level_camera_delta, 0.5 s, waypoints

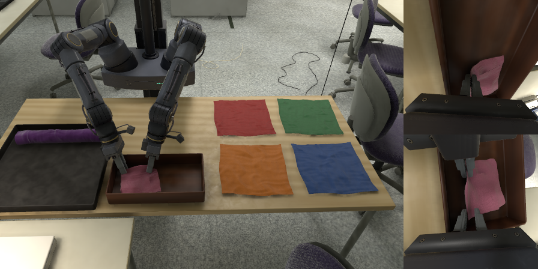R -283 893 791, 29 91 -30, 3 -32 -95, 18. L -186 894 795, -23 92 -32, 4 -32 -95, 3. Base. Camera 927, 1 67 74, 100 -1 0

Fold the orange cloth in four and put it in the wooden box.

R499446515499500500508 L499446516499500500523 B500500500
